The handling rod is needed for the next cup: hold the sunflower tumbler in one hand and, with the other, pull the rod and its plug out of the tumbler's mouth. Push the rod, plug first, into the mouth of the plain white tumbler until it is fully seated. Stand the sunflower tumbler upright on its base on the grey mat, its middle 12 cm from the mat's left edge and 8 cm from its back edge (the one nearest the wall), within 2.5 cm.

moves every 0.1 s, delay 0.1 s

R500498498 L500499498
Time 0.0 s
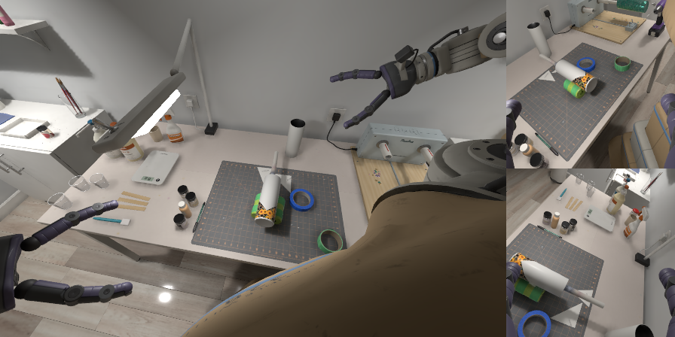C550 R560563362415552511491465593126t500426646i500574647e626527294 L445576274574548548550509414126t500575646i500426647e375564194

R500501498 L500501498
R500507498e500509501 L500508498e501510502
R499515498e500517501 L500516499e501520502
R499523498e500522501 L500523499e501526501
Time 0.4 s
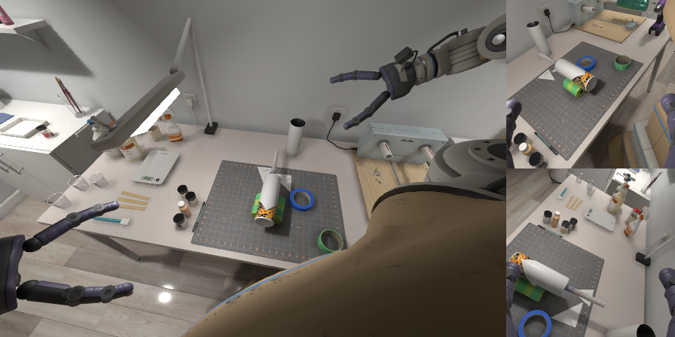C550 R560564362415552511491465593126t500426646i500574647e626527294 L445577274574548548550509414126t500575646i500426647e375565194

R499524499e500521501 L499524498e501525500
R500522498e500522501 L499523498e501524500
R500518498e500520501 L500519498e500522501
R500518498e500520501 L500519498e500522502
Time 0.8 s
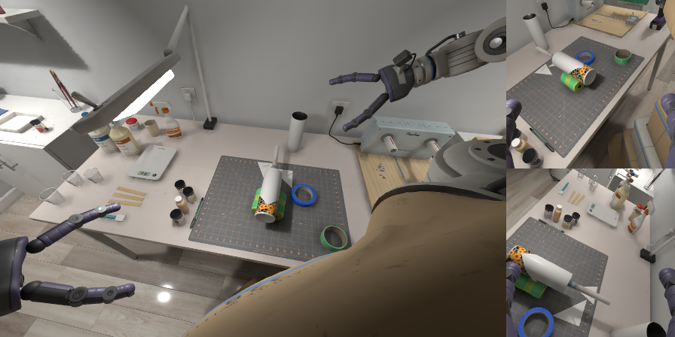C550 R560565362415552511491465593126t500426646i500574647e626527294 L445578274574548548550509414126t500575646i500426647e376567194

R500520498e500521501 L500520498e500523502
R500517498e499521501 L500517498e500521503
R499508498e499515501 L500508499e499514504
hold
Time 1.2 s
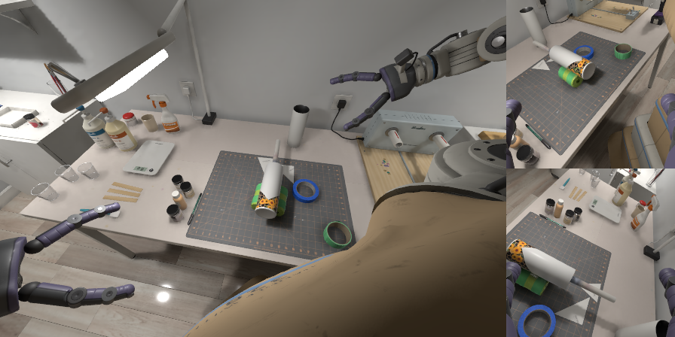C550 R560564362415552511491465593126t500426646i500574647e626527294 L446577273574548548550509414126t500575646i500426647e376566195

hold
hold
hold
R499501498501499499500 L499500498501501500500
R491509492505494497500 L497503499505503499500
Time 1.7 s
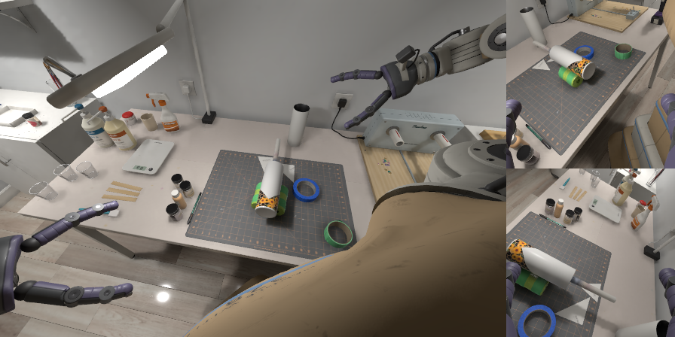C550 R560564362415552511491465593126t500426646i500574647e626527294 L446576273574548548550509414126t500575646i500426647e376566195

R482520485510488494500 L495505500510506498500
R473530478516481491500 L493508503514508497500
R468536474520474488500 L492510505518509496500
R468537474522471487500 L493512507520508497500
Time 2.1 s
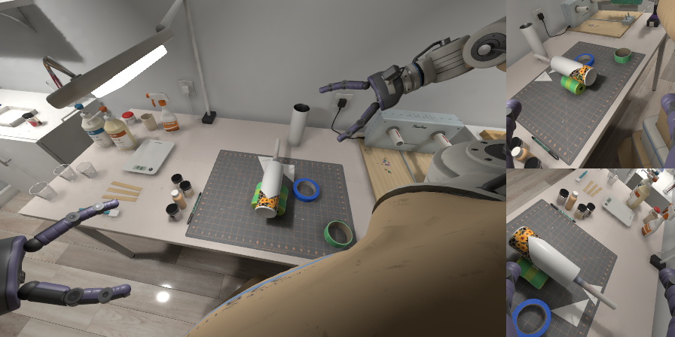C550 R552574355420559503468452581126t500426646i500574647e625527297 L444579275580538547542521412126t500575646i500426647e378571190

R470536475523469488500 L495512509520507498500
R475531478522469490500 L497511510518505499500
R477529480521468490500 L499511511518503500500
R479527482521467490500 L501511512518502500500
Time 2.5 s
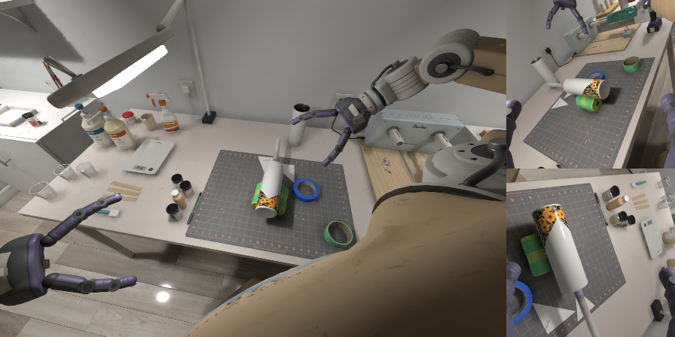C550 R540590345432573491430440539126t500426646i500574647e621530308 L442584279585522547534544417126t500575646i500426647e381577191

R480525484521467490500 L501511513518502501500
R482522486520467491500 L502511513517501502500
R484521487520467492500 L504510514516500503500
R486520488520466493500 L505510515516499503500
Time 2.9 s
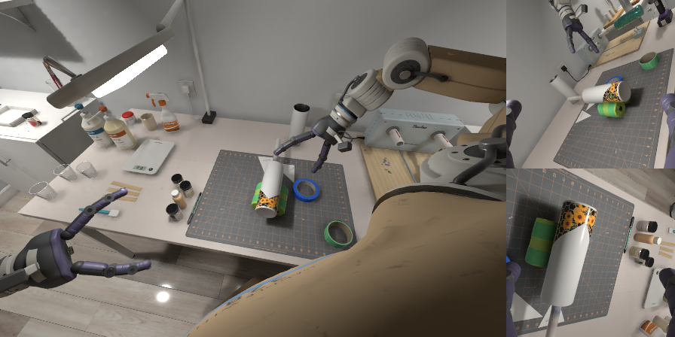C550 R532601339449585485417447482126t500426646i500574647e612539320 L443589285586511549531565431126t500575646i500426647e385581194

R487518491519466493500 L505510515515498504500
R488517492519465492500e470516525 L506510516515498504500
R489516493518466492500e470507523 L507510517515498505500
R491514495518466493500e472499520 L508510517514497506500
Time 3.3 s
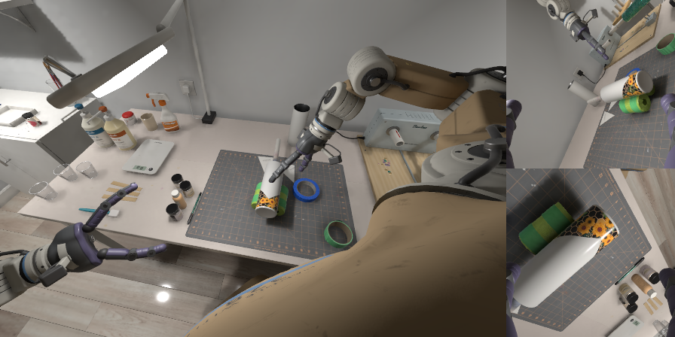C550 R527610335465593489436468430126t500426646i500574647e600545330 L445593293585504552528580448126t500575646i500426647e388585200

R492513496517465493500e471494519 L509510517514497506500
R493513496517465492500e471489518 L511509518514497507500
R494512498517465492500e471488516 L511509519514497507500
R495511499517465492500e472486514 L512510519513497508500
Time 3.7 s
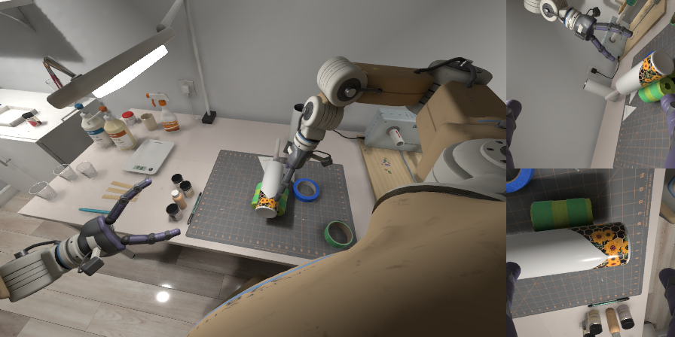C550 R525616335479598499478494403126t500426646i500574647e589541337 L449597301583501556522592467126t500575646i500426647e392588206

R495510500516464492500e469483513 L513510520513496509500
R497510502516464491500e468481511 L513509521513496509500
R498509503516465491500e467481509 L513509521513497509500
R498508504516465490500e467486507 L515509521513497510500
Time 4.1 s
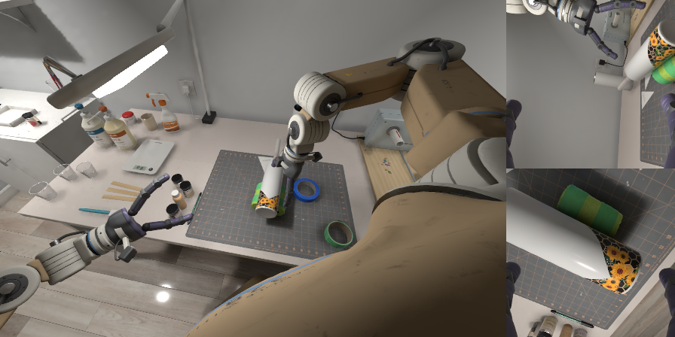C550 R523621336488598514531517407126t500426646i500574647e576534341 L455602311580499559511598487126t500575646i500426647e397589213

R499507505516465490500e469491506 L516509522513496511500e513501520
R500507506515465489500e472498505 L516509522513496511500
R500505507515466489500 L516507522513497511500
R501505506514470490500 L516508520512497511500
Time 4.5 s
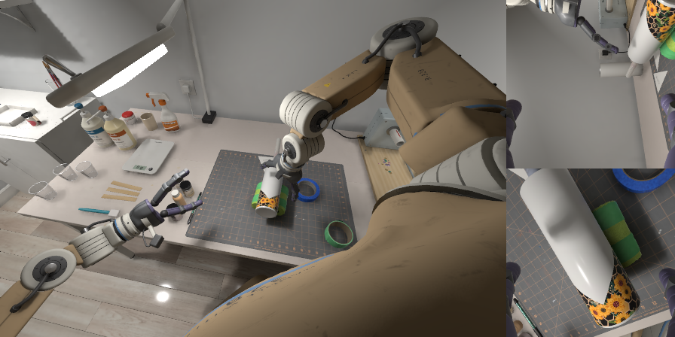C550 R522625340491595531576527441126t500426646i500574647e565533343 L462607321578499563496600507126t500575646i500426647e403590222

R500503506511475491500 L513505517510498509500
R500501504509481493500 L510503512507498507500
R500500503507487495500 L507502508505499505500
R500499500504493497500 L504501503502499503500
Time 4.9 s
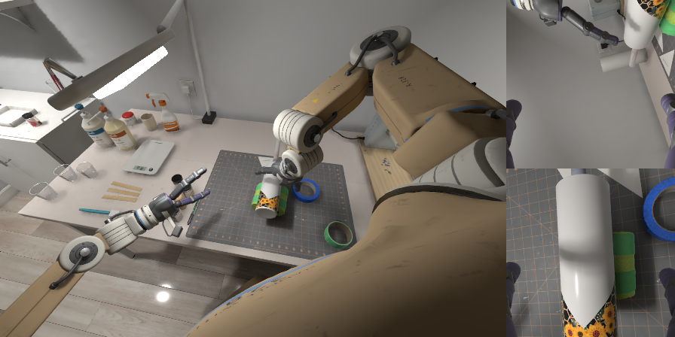C550 R523627343489590542594523474126t500426646i500574647e561535343 L467610328576500565483597520126t500575646i500426647e408589228

R500499499501498499500
hold
hold
hold
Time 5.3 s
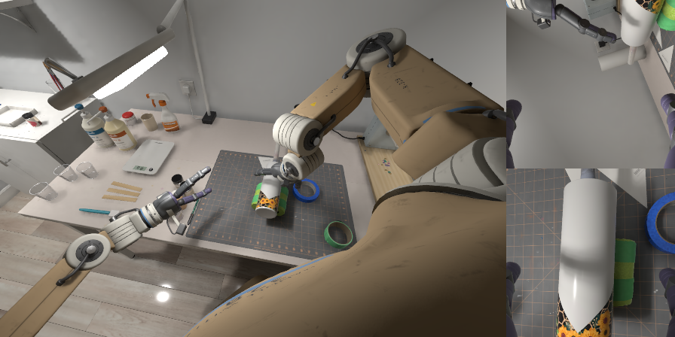C550 R523627343489589544595522478126t500426646i500574647e561535344 L467610329576501565482596521126t500575646i500426647e408589228

hold
R500498498 L499498498
R500497497 L499497497
hold
hold
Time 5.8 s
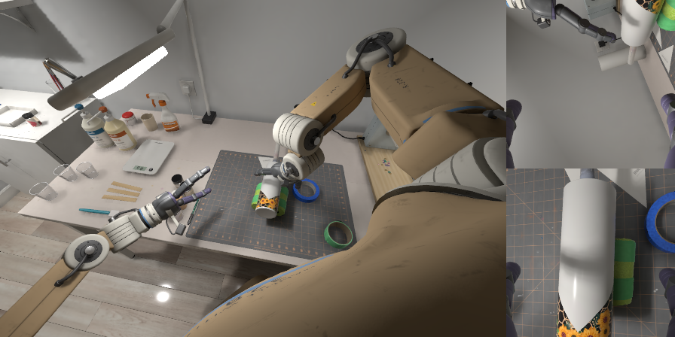C550 R523627343489589544595522478126t500426646i500574647e561535344 L467610328576501565482596520126t500575646i500426647e408589228

hold
R497508497t500511500i500490500
R494518496t500512500i500488500
R493523497t500511500i500489500
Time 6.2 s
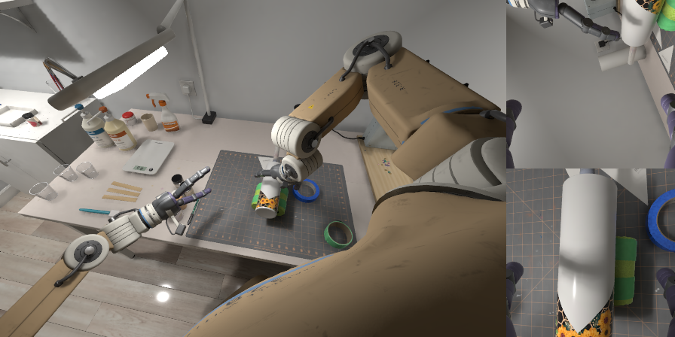C550 R521631343489589544595522478114t500435647i500565647e559538344 L467610329576501565482596520126t500575646i500426647e408589228

R493524498t500507499i500490499
R495522499t500506500i500489500e496516499
R496517501t500505500i500489500
R497511502t500506500i500488500
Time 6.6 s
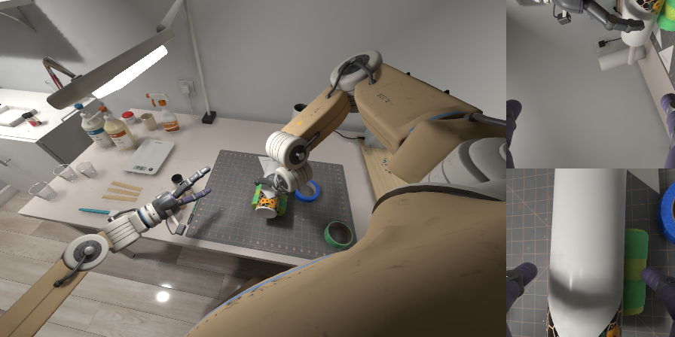C550 R519640343490589544595522478093t500443646i500553647e557545343 L467609328576501565482596520126t500575646i500426647e408589228

R498507502t500507500i500489500
R499503501t500508500i500489500
Rt500508500i500488500
R500498498t500508500i500488500
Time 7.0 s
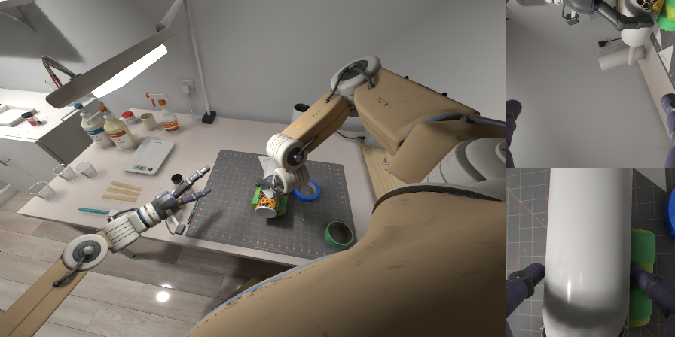C550 R519642344489589544595522478071t500452646i500540647e558546343 L467609328576501565482596520126t500575646i500426647e407589228

Rt500508500i500501500
Rt500512499i500478495
R500498498501500500500t500528495i500456484
Rt500540489i500441470
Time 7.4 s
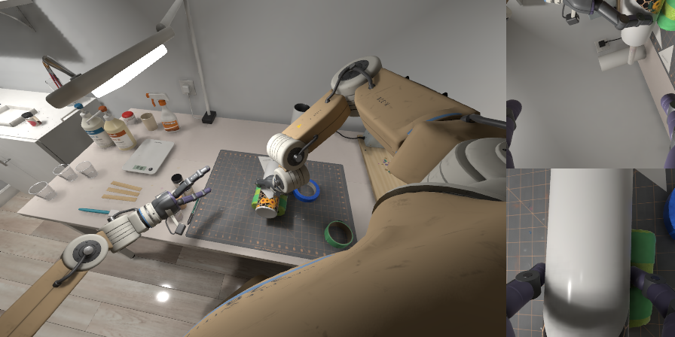C550 R519642344489589544595522478067t500455646i500538647e558546343 L467609328576501565482596520126t500575646i500426647e408589228

Ri500443471
Rt500543487i500441469
hold
Ri500440469
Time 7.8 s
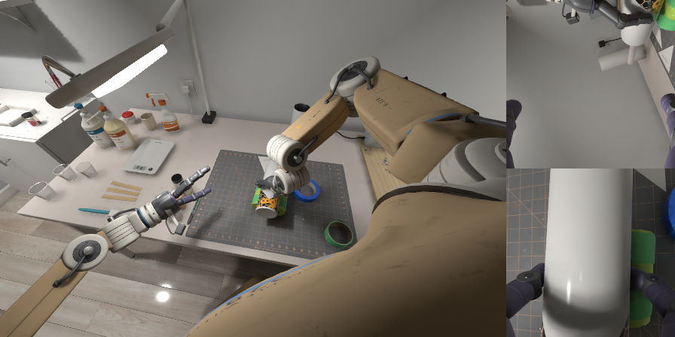C550 R519643344489589544595522478065t500456646i500538646e557547343 L467609328576501565482596520126t500575646i500426647e407589228

hold
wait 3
R499497498
hold
hold
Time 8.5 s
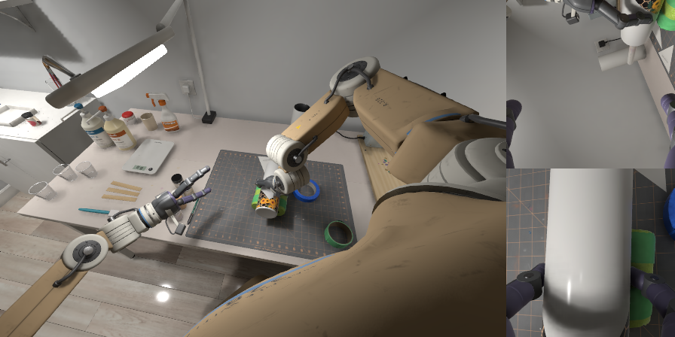C550 R519642344489589544595522478065t500456646i500538646e557547343 L467609328576501565482596520126t500575646i500426647e407589228

hold
R500489498
R499480498
R496471496500498502500 L500499499
R493466494500495504500 L500499499500500499500
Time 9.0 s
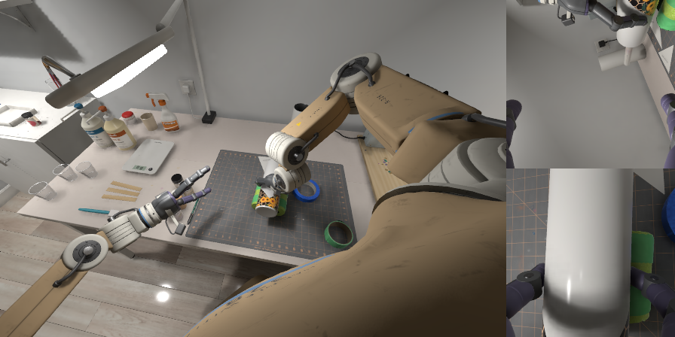C550 R518637344489589544595523479065t500456646i500538646e557542343 L467609328576501565482596520126t500575646i500426647e408589228

R491468493501490509500 L501499499
R489475491502485513500
R488481489502482516500 L501499499
R487485490502481516500 L501499499500500499500
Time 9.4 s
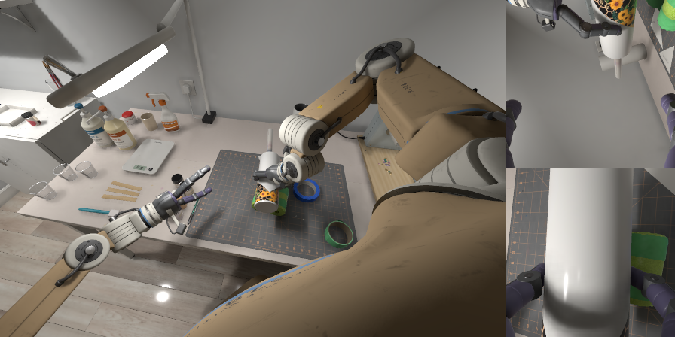C550 R514626341468585541593537495065t500456646i500538646e579541340 L468610329576500565483596520126t500575646i500426647e408589228

R487487493503481517500 L500499499
R486488494504481517500
R486489495505482518500 L499499498500500499500
R485491494504481518500 L499500499
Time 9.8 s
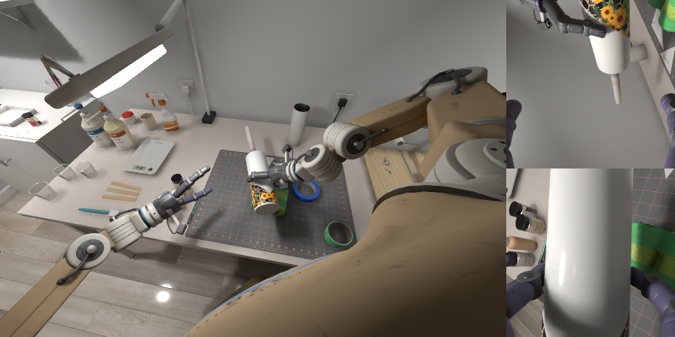C550 R507622337440574531580556521065t500456646i500538646e602547328 L467610329576499565484597520126t500575646i500426647e408589228

R485491493503481517500
R484492492503482517500 L500499499
R486492492503484515500 L501499499500500499500
R488491492502486513500
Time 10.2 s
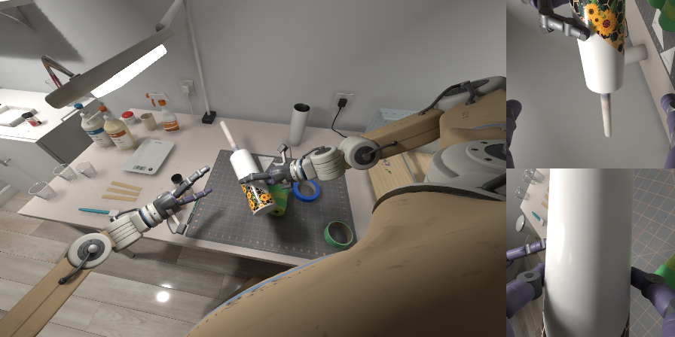C550 R500619334418555515556571542065t500456646i500538646e604549326 L467610329576499565484597520126t500575646i500426647e409589229

R490490493501490509500
R492491494501492507500
R495494496
hold
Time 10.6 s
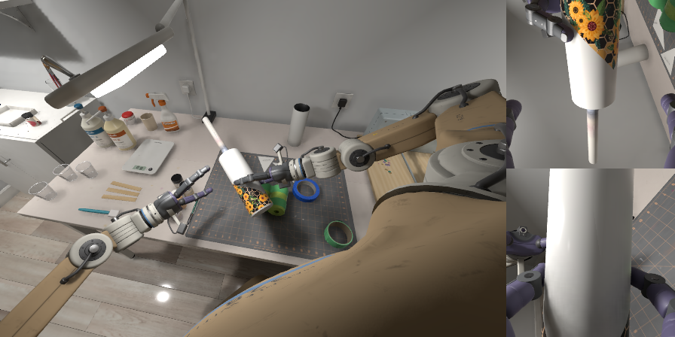C550 R495615332410544503540577550065t500456646i500538646e603550326 L467610329576498565485597520126t500575646i500426647e409589229

hold
hold
hold
hold
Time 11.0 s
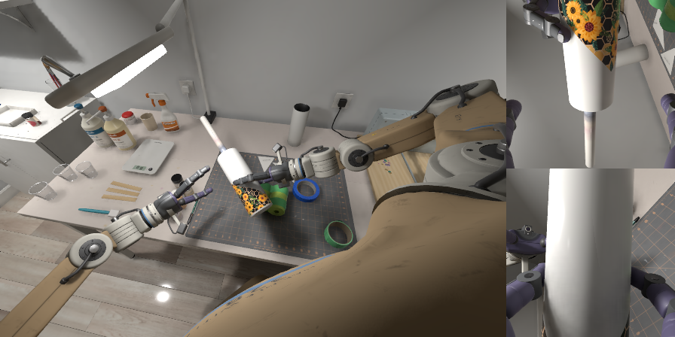C550 R495615332410544503540577550065t500456646i500538646e603550326 L467610329576498565485597520126t500575646i500426647e409589229

R499499499
hold
hold
hold
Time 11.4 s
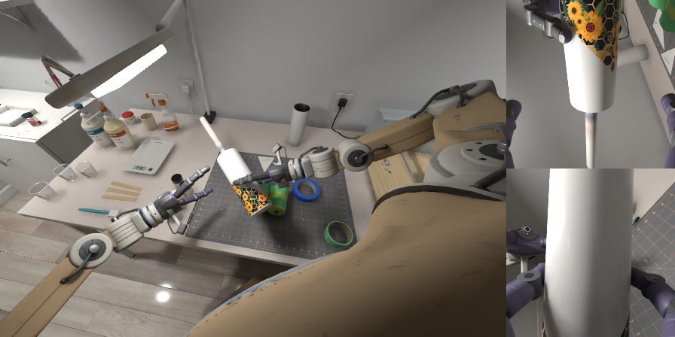C550 R495616332410544503540577550065t500456646i500538646e603550327 L467610329576498565485597520126t500575646i500426647e409589229

L511498507t500488500i500512500
L522498516500501501500
L528497521500501502500t500489500i500511500
L529496523500501502500t500493499i500510499
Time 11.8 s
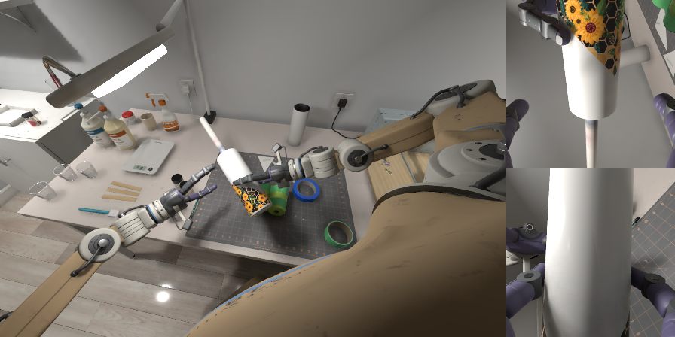C550 R495616332410544503540577550065t500456646i500538646e603550327 L473610334577499564485597520110t500564646i500437647e416587236

L526497519500501502500t500494500i500511500
L522498515t500495500i500511500
L515498511500500501500t500494500i500512500
L511498507t500493500i500512500
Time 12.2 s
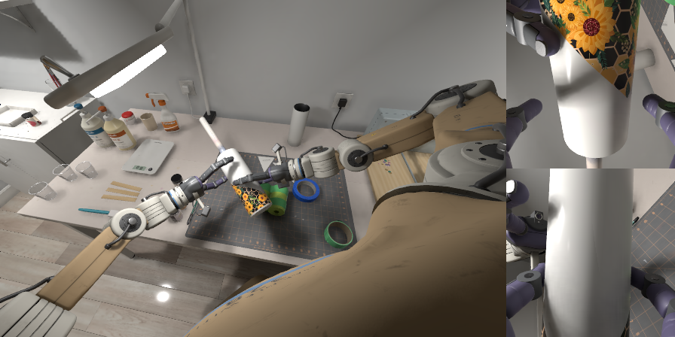C550 R495616332410544503540577550065t500456646i500538646e603550326 L484610342578500563483596521090t500556646i500449647e426582245

L505498503t500492500i500512500
L501498499t500492500i500512500
Lt500492500i500511500
Lt500501500i500501500
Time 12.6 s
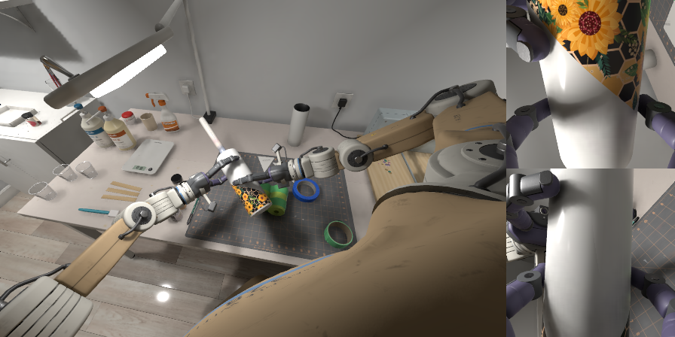C550 R495616332410544503540577550065t500456646i500538646e603550326 L486610344578501563483596521070t500548646i500461647e428581247

Lt500488499i500522495
Lt500471495i500544484
Lt500458489i500557471
Li500555472
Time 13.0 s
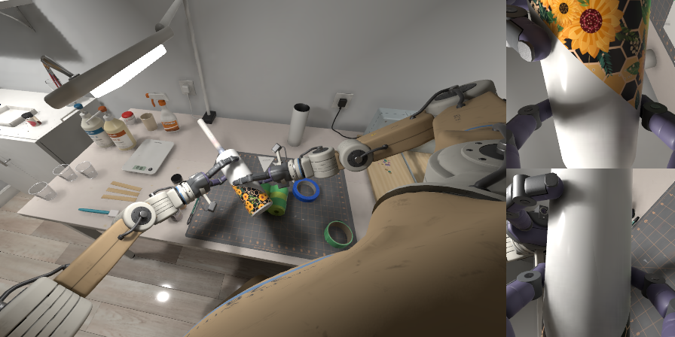C550 R495616332410544503540577550065t500456646i500538646e603550327 L486610344578501563483596520066t500546646i500464646e428581247

Lt500456487i500558469
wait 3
R501498499t500532493i500451481
Rt500511499i500482497
R501498499t500499500i500501500
R502497499t500497500i500503500
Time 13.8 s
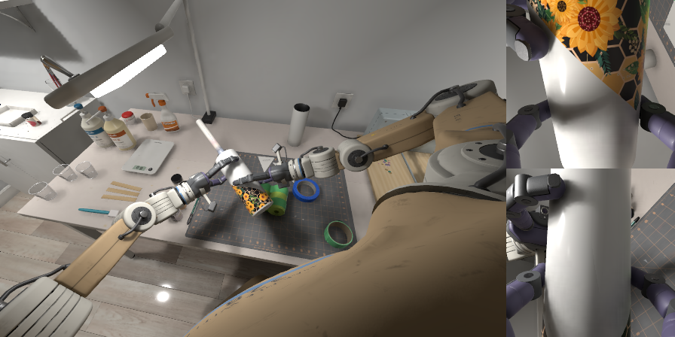C550 R495615332410544503539577550068t500455646i500540647e603550326 L486610344578501563483596520064t500545645i500464646e429581247

R509492500t500495500i500504500
R516485503500499499500t500485500i500516500
R516475512499497495500t500489500i500517499
R511468522498495490500t500494500i500511499
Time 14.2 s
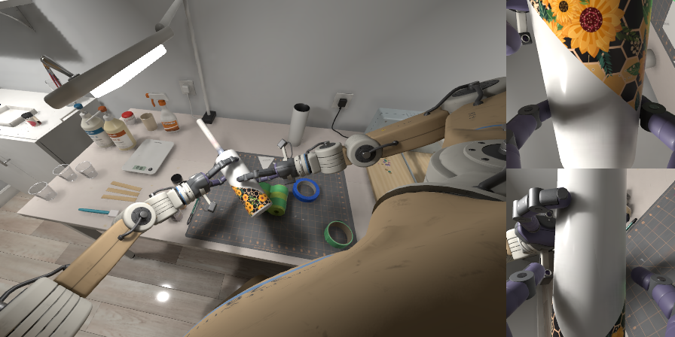C550 R500610335411546502541576551094t500443646i500554647e608545322 L486610344578501563482596521064t500545645i500464646e428581247

R500466531498493486500i500503499
R491469535498492484500t500501500i500499500e476484525
R483471537497492483500
R479474536497492484500
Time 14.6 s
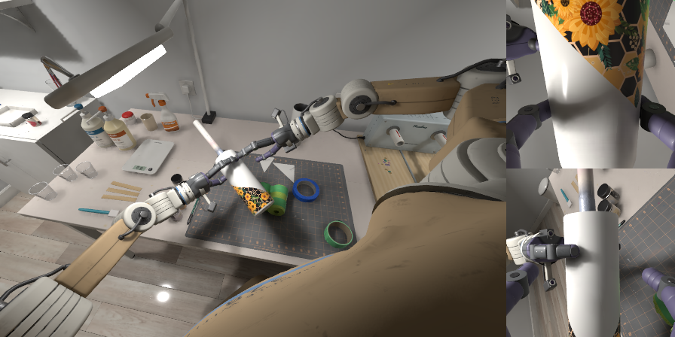C550 R498598349424564491550568553097t500443646i500557646e600538330 L485610344578501563482596521064t500545645i500464646e428581247

R478479530498493486500
R479483525499495488500
R483488519499496490500
R488493512499497493500
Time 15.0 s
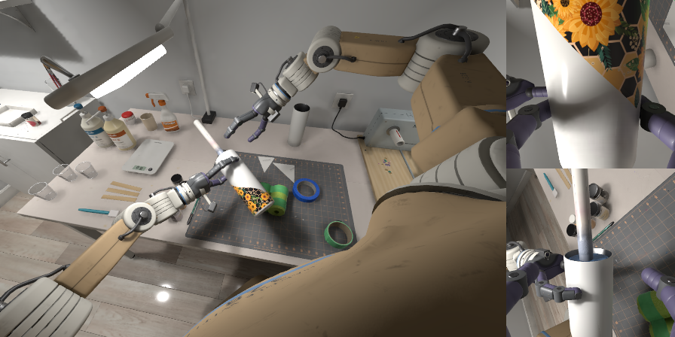C550 R491591360437576482557561556096t500444646i500556646e581531339 L486610344578501563482596521064t500545645i500464646e429581247

R493496505
hold
hold
hold
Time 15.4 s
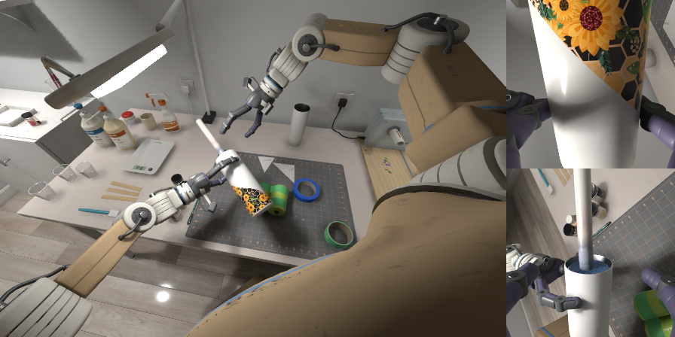C550 R489591362439577481558559556096t500444646i500556646e576529340 L486610344578501563482596521064t500545645i500464646e429581247

R492507496501499499500t500505500i500493500
R483516493501498498500t500511500i500487500
R478521492502498497500t500511500i500487500
R478520491502498497500t500508500i500488500
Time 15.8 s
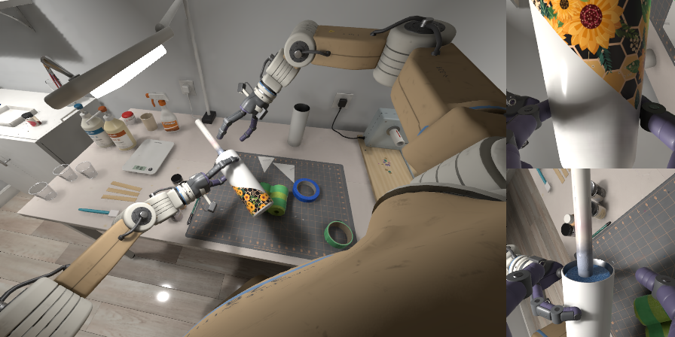C550 R483597360442579481558557558077t500453646i500546646e570531342 L486610344578501563482596521064t500545645i500464646e429581247

R482518492501498497500t500504500i500488500
R486515493501499498500t500504500i500488500
R490511495t500506500i500488500
R494507495501500500500t500511500i500488500
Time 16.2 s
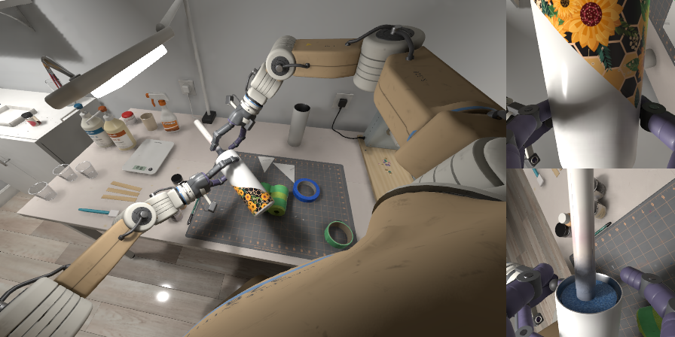C550 R477604358445581481559554560057t500459646i500533646e563534343 L486610344578501563482596521064t500545645i500464646e429581247

R497503497t500512500i500488500
Rt500512500i500488500
Rt500512500i500488500
Rt500512500i500495500
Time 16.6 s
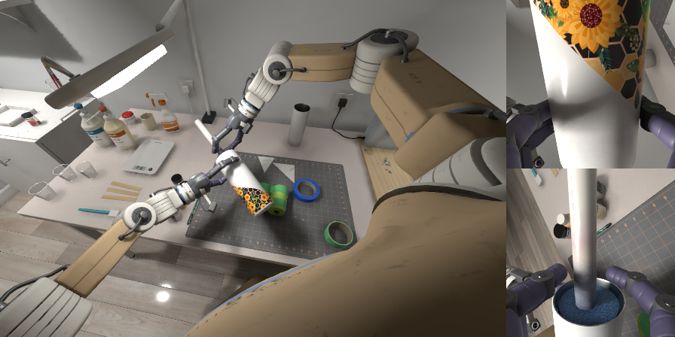C550 R476605358445581481559554560028t500474646i500519647e563534343 L486610344578501563482596521064t500545645i500464646e429581247

Rt500512500i500495500
Rt500507497i500487495
Rt500517492i500469484
Rt500527484i500457470
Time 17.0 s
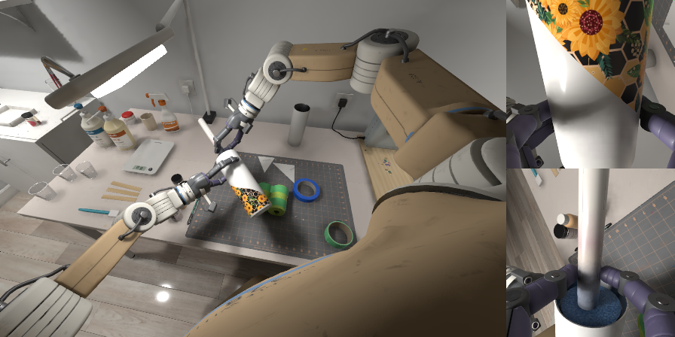C550 R476605358445581481559554560016t500481645i500513646e563534343 L486610344578501563482596521064t500545645i500464646e429581247

Ri500461473 L500498497499500500500
Rt500530483i500458471
Rt500531483i500457470
Rt500532482i500456468
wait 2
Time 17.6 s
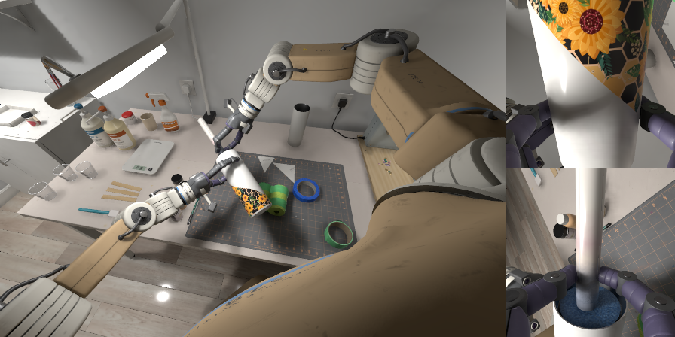C550 R476605358445581481559554560014t500482645i500513645e563534343 L486610344578501563482596521064t500545645i500464646e429581247

hold
hold
R500497497
hold
R500497498
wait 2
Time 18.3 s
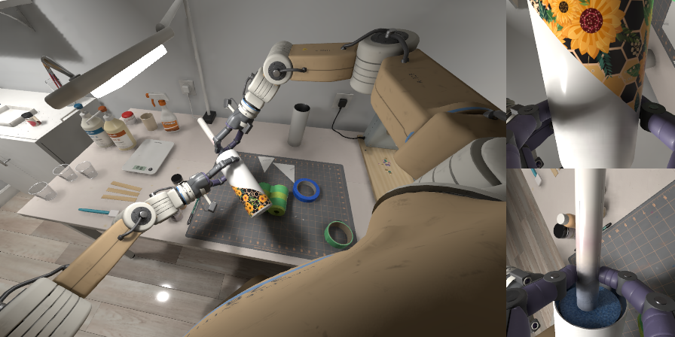C550 R476605358445581481559554560014t500482645i500513645e563534343 L486610344578501563482596521064t500545645i500464646e429581247

R499497500t500534480i500453464 L501498496
R498496502t500534479i500453463 L502498495
R496495504500500500500 L503499493
R494494507 L505500491
R491493510i500452463 L509501488
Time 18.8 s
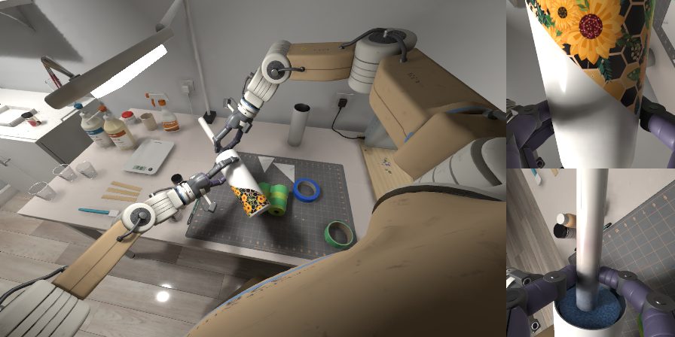C550 R476605359445581481559554560013t500482644i500513645e560534343 L486610344577501563481596521064t500545645i500464646e428582245

R492495509 L507500488
R492494510 L507500486
R491494511 L508500486
R490494512 L508501487
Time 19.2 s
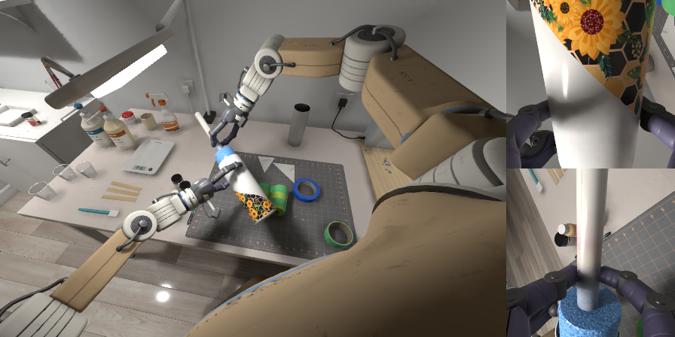C550 R472603364445581481559554560013t500483644i500513646e553532343 L490612339578501563482596520064t500544645i500464646e426587241

R490493512 L508501488
R490494512t500533481i500451461 L505500490
R490494513501501500500 L504500492
R494494515506505498500
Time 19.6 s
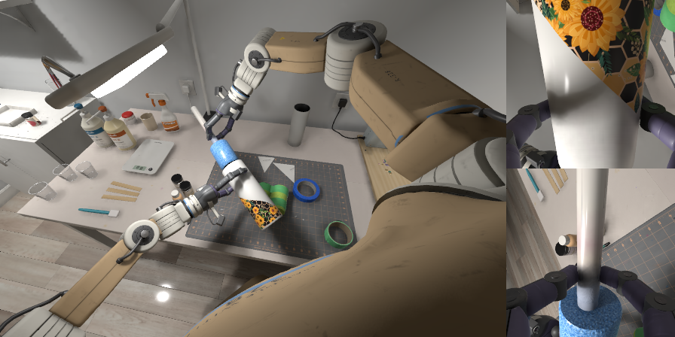C550 R468601370445581481559554560013t500483644i500513646e544531342 L493613335578501563482596520064t500544645i500464646e425590238

R499493518512509496500 L501498497
R508492521517513495500
R515490523520515495500
R521488523520515495500
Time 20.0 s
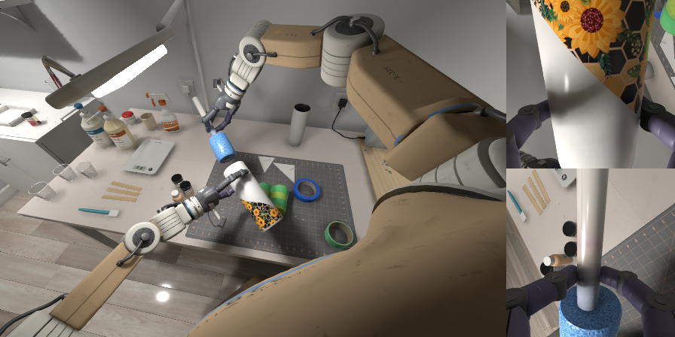C550 R469599380448586504570539560013t500483644i500513646e550528342 L493613334578501563482596521064t500544645i500464646e426590237

R525488523520516495500
R528488522520516494500
R531488522521516494500
R533488522521516494500
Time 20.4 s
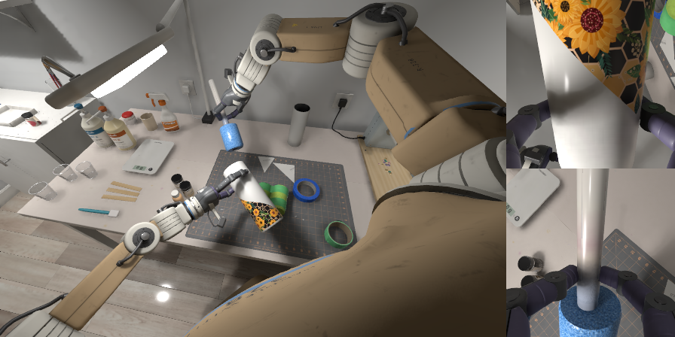C550 R480594392460582540585517550013t500483644i500513646e558525342 L493613334578501563482596520064t500544645i500464646e425590237

R535488522521516494500
R537488522521516494500
R537489522520516494500
R540489523520516494500
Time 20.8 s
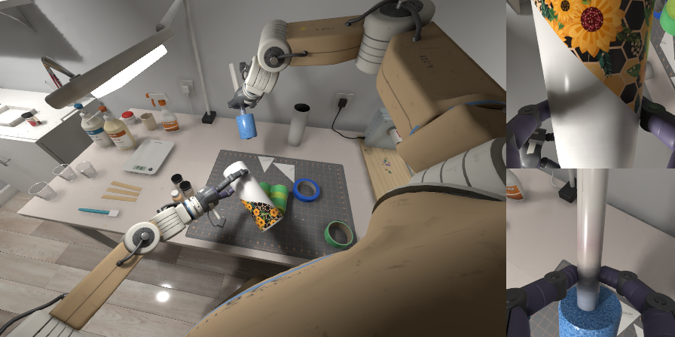C550 R496590403479568571595497531013t500483644i500513646e561524342 L493613335578501563482596521064t500544645i500464646e425590238

R541489523520516494500e494504501
R543489524521517494500e492506500
R543490524520516494500e490510502
R545491525520516494500
